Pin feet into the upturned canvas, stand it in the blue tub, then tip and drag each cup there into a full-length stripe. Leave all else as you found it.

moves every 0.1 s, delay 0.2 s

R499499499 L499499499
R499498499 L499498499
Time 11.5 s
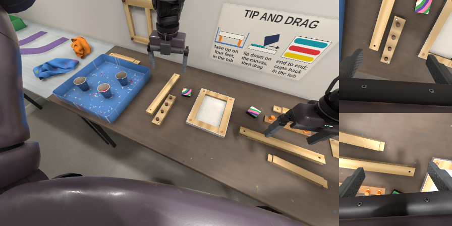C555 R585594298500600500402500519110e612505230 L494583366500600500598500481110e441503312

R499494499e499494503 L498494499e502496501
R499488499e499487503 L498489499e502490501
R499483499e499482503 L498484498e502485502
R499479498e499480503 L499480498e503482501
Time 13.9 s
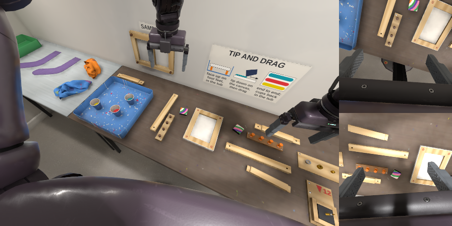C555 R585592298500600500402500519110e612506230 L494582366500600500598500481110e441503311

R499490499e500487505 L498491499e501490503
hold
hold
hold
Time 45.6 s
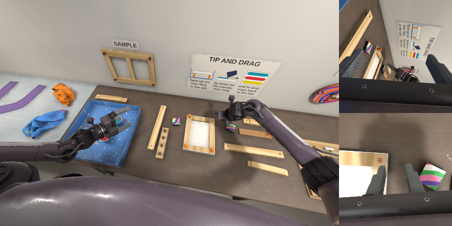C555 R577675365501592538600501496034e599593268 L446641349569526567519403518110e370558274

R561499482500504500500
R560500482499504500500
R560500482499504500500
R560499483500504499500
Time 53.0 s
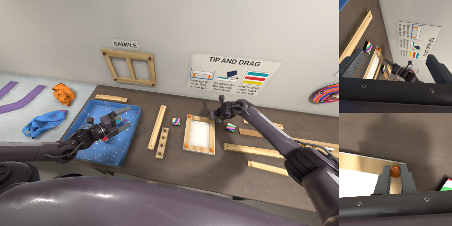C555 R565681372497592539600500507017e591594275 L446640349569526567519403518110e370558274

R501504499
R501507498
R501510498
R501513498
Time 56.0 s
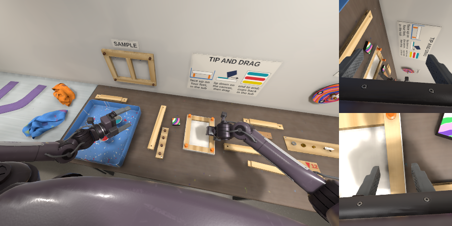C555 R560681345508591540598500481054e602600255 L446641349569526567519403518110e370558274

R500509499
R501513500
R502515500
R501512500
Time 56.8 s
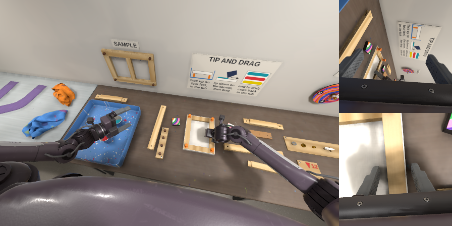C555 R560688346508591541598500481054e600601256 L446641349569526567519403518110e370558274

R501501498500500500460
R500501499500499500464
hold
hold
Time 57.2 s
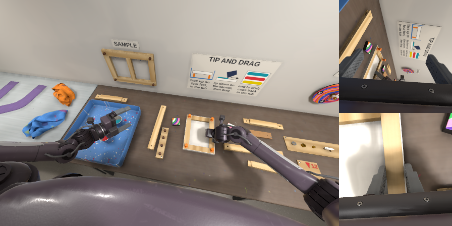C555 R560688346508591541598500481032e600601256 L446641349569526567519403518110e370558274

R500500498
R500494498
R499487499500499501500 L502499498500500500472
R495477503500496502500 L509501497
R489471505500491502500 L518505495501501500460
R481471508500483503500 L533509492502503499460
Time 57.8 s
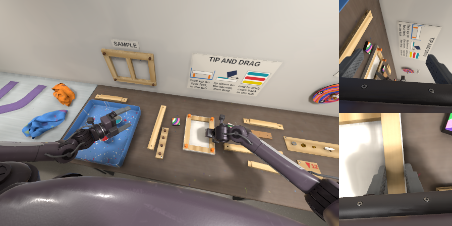C555 R560686345507591541598500482031e600600256 L446641349570526567518403518110e370558274

R474473511500477505500 L545513490501504498460
R471473513500475506500 L551514486501505498460
R470473512499474505500 L551513481502505498473e520528524
R470473511499474505500 L548511476503505498500e521528521
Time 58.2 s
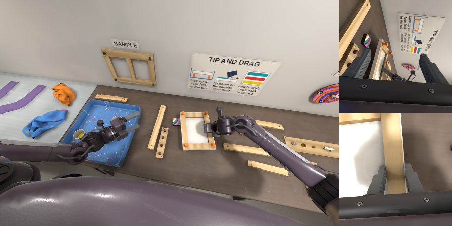C555 R552674349493591540600504506031e602597260 L460645346572524565518403516077e374565281

R471474510500475505500 L545508474503505497500e521528516
R476478508500480505500 L542508473503505497500e521528512
R484484505499486503500 L539507475502504497500e521526510
R492492502499493502500 L530505481501503497500
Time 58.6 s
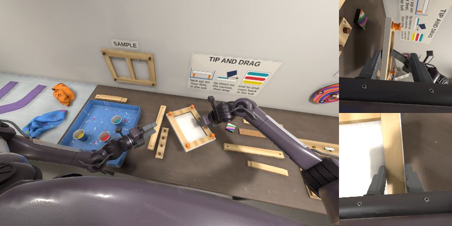C555 R539663355472590532589511544031e598593269 L481650337578519560515402511050e382577289

R498497500500498501500 L519503488501502498500
L509501493
L503499497
R500499498500500501500
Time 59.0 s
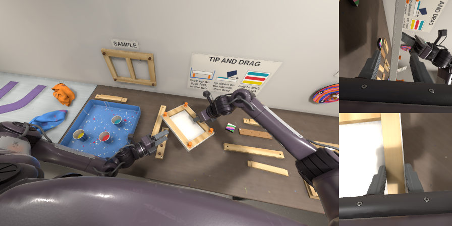C555 R534659356466590527582514556031e596591273 L494652329582514556511401508050e389586291

hold
hold
hold
hold
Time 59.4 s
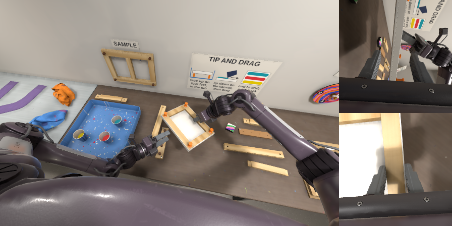C555 R534659356465590528582514556031e596591273 L495652329582514556511401508050e389586292

L500499498
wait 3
L506500503
L512502508
L517503512
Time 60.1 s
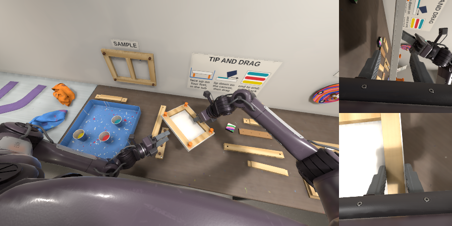C555 R534659356465590528582514556031e596591273 L495652329582514556511401508050e389586292

L519503513
L516502510
L511501506
L505500502
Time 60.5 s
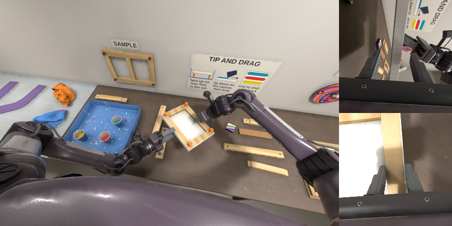C555 R534659356465590528582514556031e596591273 L502654334582514556511401508050e394589294

hold
hold
L500499499501500500460
L500499499501500500460
L500499499500500500460
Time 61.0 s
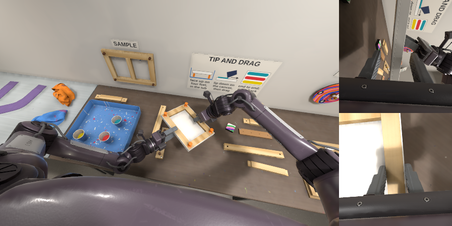C555 R534659356465590528582514556031e596591273 L504654335582514556511401508050e396591295

hold
L500499499500500500464
hold
hold
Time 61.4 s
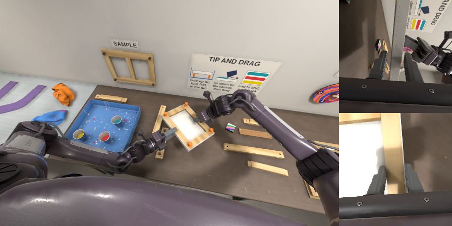C555 R534659356465590528582514556031e596591273 L504654335582514556511401508022e396591295

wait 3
R500499499500500500523
hold
hold
L500499499
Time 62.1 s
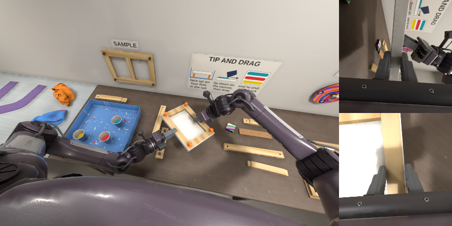C555 R534659357466590527582514556031e596591273 L504654335582514556511401508016e396591295

hold
hold
R500495499
R501487499
R505479499501501500500
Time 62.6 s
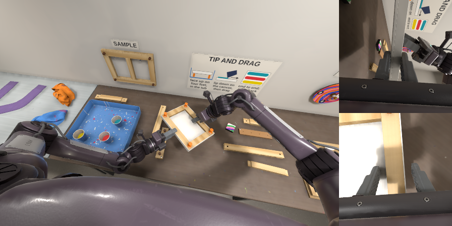C555 R534659357465590528582514556054e596591273 L504654335582514556512401508016e396590295

R509473498501502500500
R519476493503506500500 L498496499503501502500e500495504
R533487484506512499500 L493492500506502505500e496490505
R544497477508517498500 L486486501512503510500
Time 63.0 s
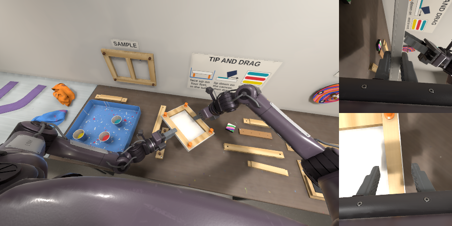C555 R536651356466589529583514555054e599589273 L504654335582514556512401508016e396590295

R549501474509519498500 L477478502520505516500
R550501473510520498500 L469473503525507520500
R549501473510520498500 L464470505528509523500
R543501476509518498500 L462470507530509524500
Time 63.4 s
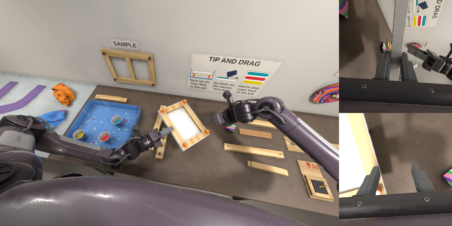C555 R553648348477586545593507535054e612586254 L497649336582517555528404489016e389582296

R534501482507514498500 L462471507531510524500
R521500489504508499500 L462474506531510524500
R509500495502503499500 L462475507531511523500
L463478507531512523500
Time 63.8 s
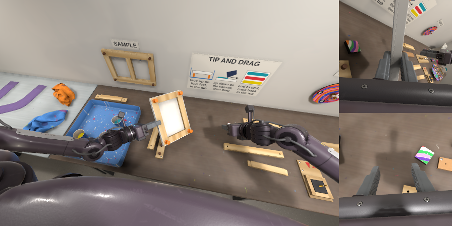C555 R572648339493580560599501510054e621577235 L481636340582524552553434446016e376564287

L463481506531512523500
L463484505531512523500
L462486506531513523500
L463490506531514523500
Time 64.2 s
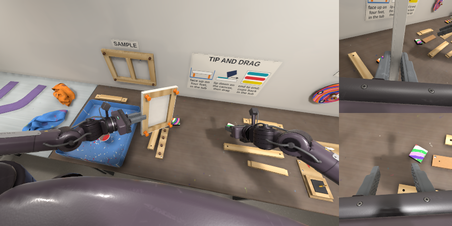C555 R575649338496579562600500507054e622576233 L465627343581530550555487417016e368553270

L463493506530515523500
L463496506530515522500
L463498506530516522500
L463499506530517522500
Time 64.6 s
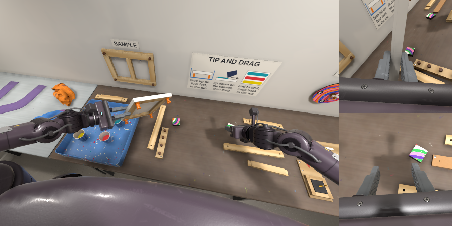C555 R575649338496579562600500508054e622576233 L449623346580537547530543415016e366548258

L463499506530517522500
L465500505529517520500
L467500504527516518500
L473499504522513515500
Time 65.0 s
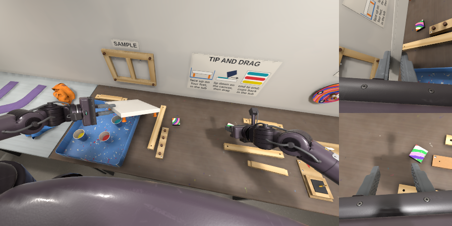C555 R575649338496579561600500508054e622576233 L432622349579543544490580441016e366545254

L483499503514509511500
L491499501508505506500
hold
hold
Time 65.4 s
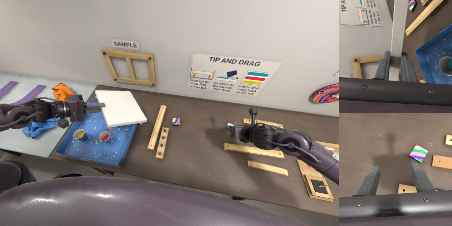C555 R575649338496579561600500508054e622576233 L420623351577547543461588474016e367544254

hold
hold
hold
L502498498
hold
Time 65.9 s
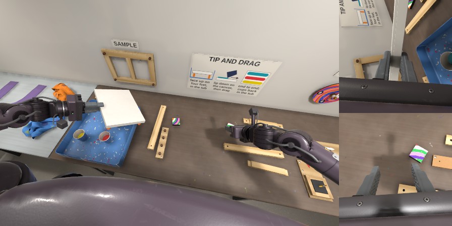C555 R575649338496579561600500508054e622576233 L419623351577547543459588477016e366544255

hold
hold
B500502501
B501506505
B502513510
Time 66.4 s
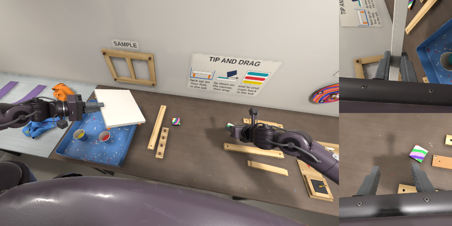C555 R575649338496579561600500508054e622576233 L420623351577547543459588477016e366543254

L498500499501500499500 B503521515
B504528519
B505533523
B506539528
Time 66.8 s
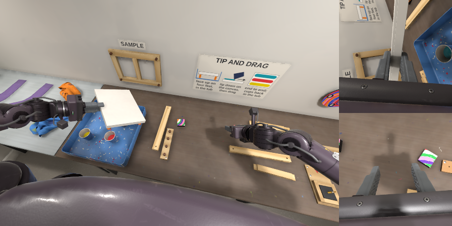C555 R574649338495579562600500508054e622576232 L419622351577547543459588477016e366543255

R499499499 B507544532
B507549535
B507552537
B507556540
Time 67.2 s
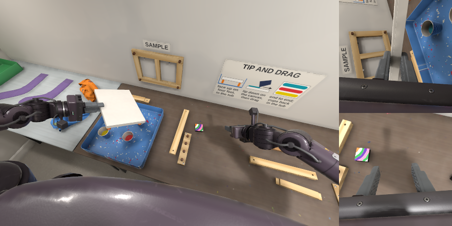C555 R575649338495579561600500508054e624576231 L419623351577547543459588477016e369543255

B507558542
B507560543
B508561543
B508561543
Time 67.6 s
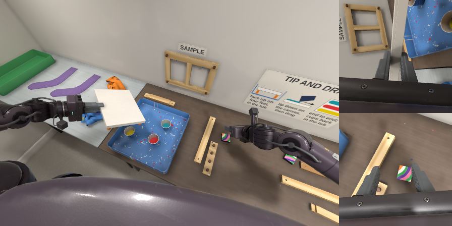C555 R575649338495579561600500508054e625576230 L419623350577547543459588477016e370543255

B508560543
B507559542
B507556540
B507553538
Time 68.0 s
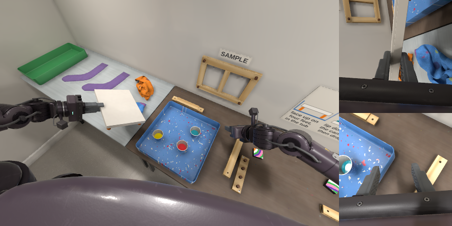C555 R575649338496579561600500508054e625576229 L420623350577547543459588477016e370543255

B507549535
B506545532
B506540528
B505534524
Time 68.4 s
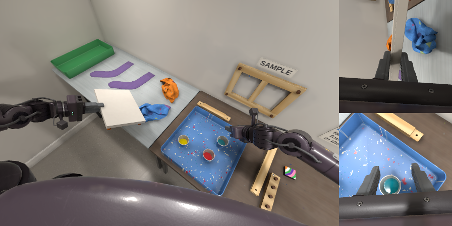C555 R575648338496579561600500508054e625576230 L420623350577547543460589477016e370543254

B504527520
B503521516
B503515511
B501508505
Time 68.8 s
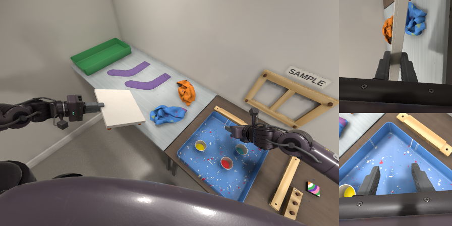C555 R576649337496579561600500507054e624576231 L420623350577546543460589477016e369543254

hold
hold
hold
hold
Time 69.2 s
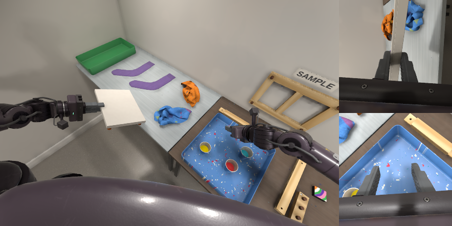C555 R575649338496579561600500507054e623576233 L420623350577547543459588477016e367543254

hold
hold
Re502495504
Re504489507
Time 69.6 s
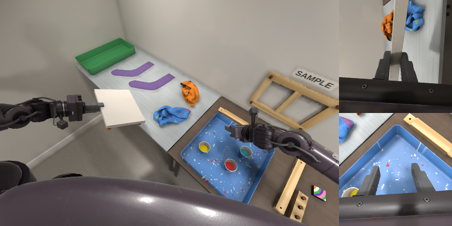C555 R575649338495579561600500508054e622576233 L419623351577547543459588477016e366543254

Re504487509
Re503487510
Re503488508
Re502489508
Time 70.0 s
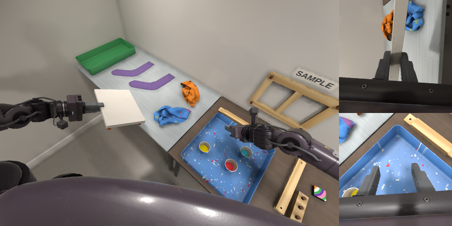C555 R575649338496579561600500508054e623572236 L420623351577547543459588477016e366543254

Re502490508
Re502490508
Re502489508
Re501489509
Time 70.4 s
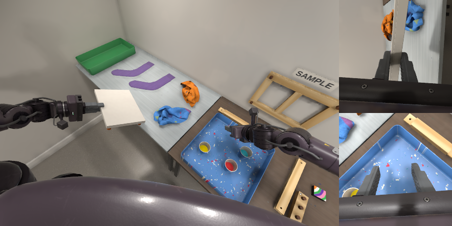C555 R575649338496579562600500507054e624567239 L420623351577547543459588477016e367543254

Re501489509
Re501489509
Re500490509
Re500488510
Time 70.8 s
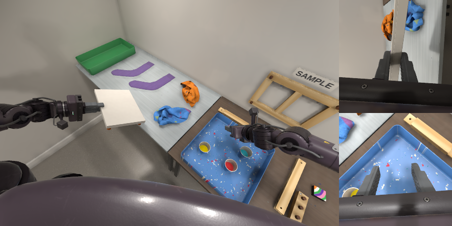C555 R575649338496579561600500508054e625562242 L420623351577547543459588477016e366543254

hold
hold
R501500498
hold
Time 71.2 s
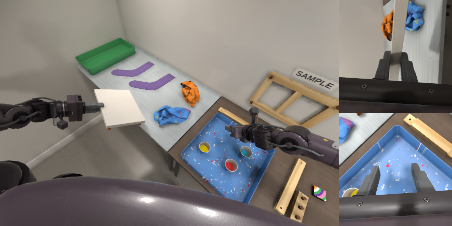C555 R575649338496579561600500507054e625557245 L420623351577547543459588477016e366543254

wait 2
R502501497500504504500
R504502495499510509500
R508503491499517516500
R510505488498523521500
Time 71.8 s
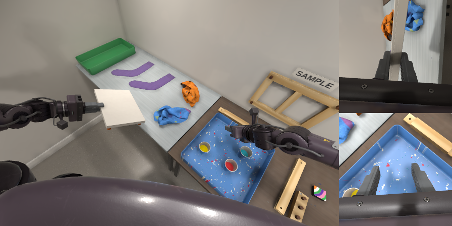C555 R575649337495579562600502505054e625558244 L420623351577547543459588477016e367543254

R511506487498527525500
R511506487498528526500
R512507487497528527500
R512506487496528527500
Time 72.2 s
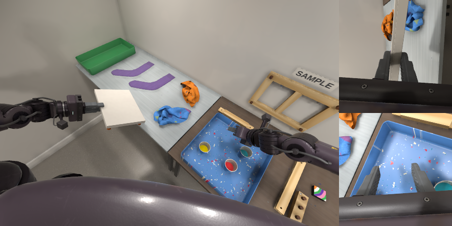C555 R579651333492578562591531473054e626558238 L420623351577547543459588477016e366543254

R512506487495528527500
R511507487495528527500
R511507487494528527500
R512506486493528527500
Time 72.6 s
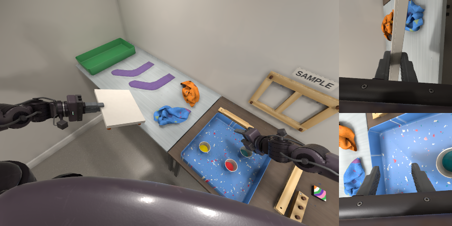C555 R584654328486578562553558438054e626557231 L420623351577547543459588477016e366543254

R512506487493528527500
R511507487493528527500
R511506487492528527500
R511506487491528526506
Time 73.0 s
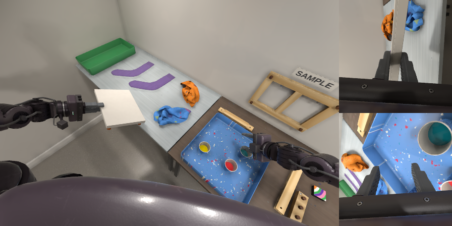C555 R589657323481577561496562421054e626556226 L420623351577547543459588477016e366543255

R511506486490528526500
R511506486490527527513
R512507487490526526500
R510506488491524523517
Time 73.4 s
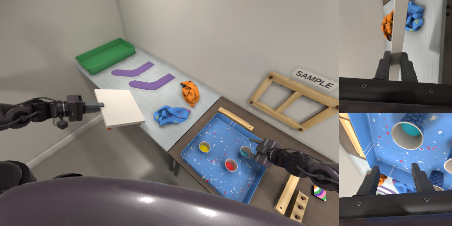C555 R593660318476576560442539428054e626555223 L420623351577547543459588477016e366544255

R507504491493518517500
R505502494495512511500
R502501497498506506500
R500500498
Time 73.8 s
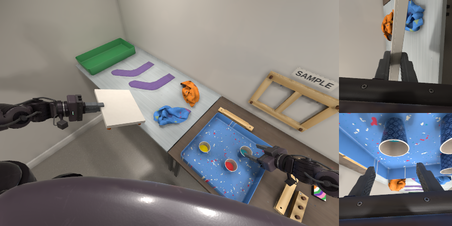C555 R597663313471575560413505451071e626554221 L419623351577547543459588477016e366544255

hold
hold
R500506500
R500513502
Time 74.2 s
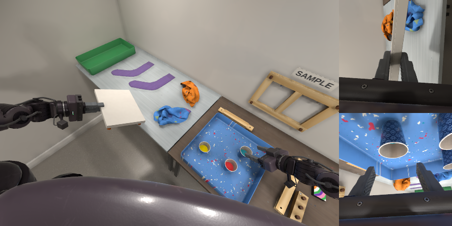C555 R598663312470574560410500456071e626554221 L420623351577547543459588477016e366544255

R499521503
R498526504
R498526504
R498522505
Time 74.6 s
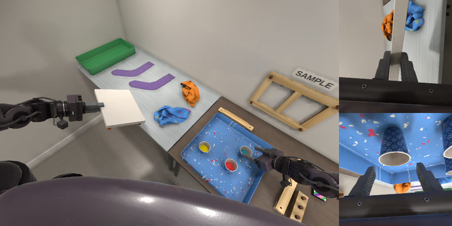C555 R598670314470574560410500456071e626557225 L420623351577547543459588477016e366544255

R497519505
R497516504
R498513503
R499509502
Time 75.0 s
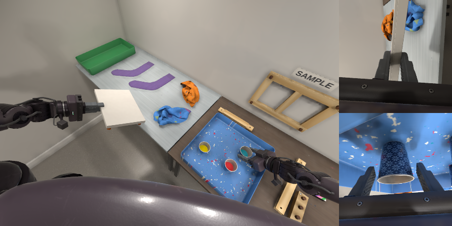C555 R596680316470574560410500456071e625564232 L419623351577547543459588477016e366543254

hold
R500501499
R500500499500500500496
hold
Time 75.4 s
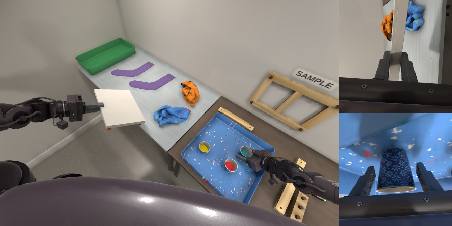C555 R596683317470574560410500456071e624568234 L419623351577547543459588477016e366543254

hold
hold
R500499499500500500496
hold
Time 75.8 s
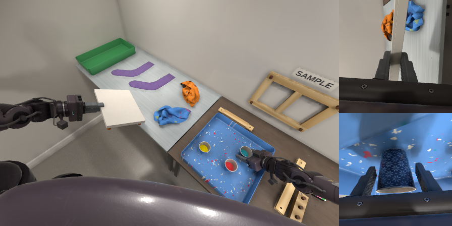C555 R596683317470574560410500456067e624568235 L420623351577547543459588477016e366543255

R500499499500500500496
hold
R501499499500500500496
hold
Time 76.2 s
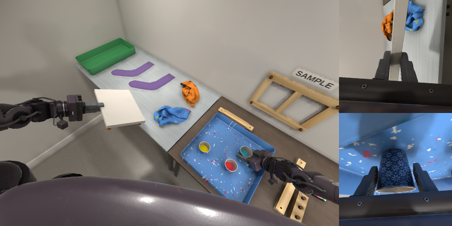C555 R596683317470575560410500456060e624568235 L420623351577547543459588477016e366543255

R500500499500500500496
hold
hold
R500500499500500500496
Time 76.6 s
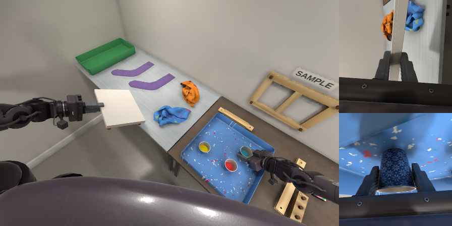C555 R596683317470575560410500456055e624568235 L420623351577547543459588477016e366544255

R500500499500500500496
R500500499500500500505
hold
R500499499500500500505 L502499499
R500493499 L508499497500500500500
R501486498500500500505 L517499496500499501500
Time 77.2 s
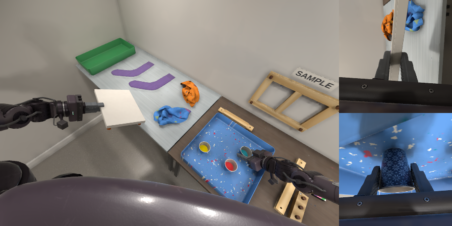C555 R596683317471575560410500456051e624568235 L420623351577547543459588477016e366544255

R507479493 L530499494499498501500
R514474487 L542500492498498502500
R522475480501500501505 L549500491498498502500
R527478475 L552500490498497502500
